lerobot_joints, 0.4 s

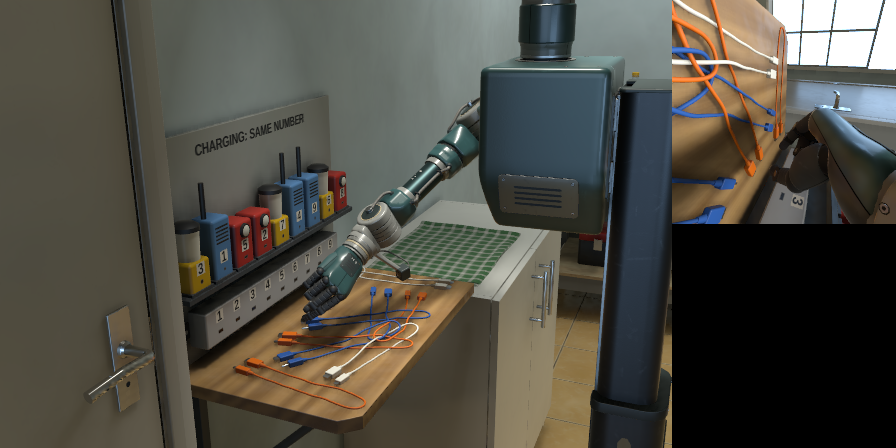R joints 66 56 -108 105 -25 7 22, 485 -67 62, 69 30 -66, -39 92 1, 12, tips 15 27 124, 15 66 126, 6 43 75, -10 41 66, -22 40 59. Torso joints 820. Base. Camera -146 1043 625, 43 -85 -29, -90 -44 -3
{"j1.pos": 65.7, "j2.pos": 55.6, "j3.pos": -108.4, "j4.pos": 104.9, "j5.pos": -24.7, "j6.pos": 7.4, "j7.pos": 21.7, "grip.pos": 13, "thumb_x.pos": 14.6, "thumb_y.pos": 27.3, "thumb_z.pos": 124.5, "index_x.pos": 15.4, "index_y.pos": 66.3, "index_z.pos": 125.6, "middle_x.pos": 6.3, "middle_y.pos": 43.2, "middle_z.pos": 74.6, "ring_x.pos": -10.0, "ring_y.pos": 40.5, "ring_z.pos": 65.8, "little_x.pos": -21.6, "little_y.pos": 39.5, "little_z.pos": 59.3, "t1.pos": 819.9, "forward.pos": 0.0, "left.pos": 0.0, "turn_left.pos": 0.0}

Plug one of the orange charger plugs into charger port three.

{"j1.pos": 55.3, "j2.pos": 52.6, "j3.pos": -96.7, "j4.pos": 98.6, "j5.pos": -24.1, "j6.pos": 6.3, "j7.pos": 16.8, "grip.pos": 13, "thumb_x.pos": 14.5, "thumb_y.pos": 27.4, "thumb_z.pos": 124.5, "index_x.pos": 14.9, "index_y.pos": 66.8, "index_z.pos": 125.2, "middle_x.pos": 6.2, "middle_y.pos": 43.0, "middle_z.pos": 74.0, "ring_x.pos": -10.0, "ring_y.pos": 40.6, "ring_z.pos": 65.9, "little_x.pos": -21.0, "little_y.pos": 39.8, "little_z.pos": 59.5, "t1.pos": 819.9, "forward.pos": 0.0, "left.pos": 0.0, "turn_left.pos": 0.0}
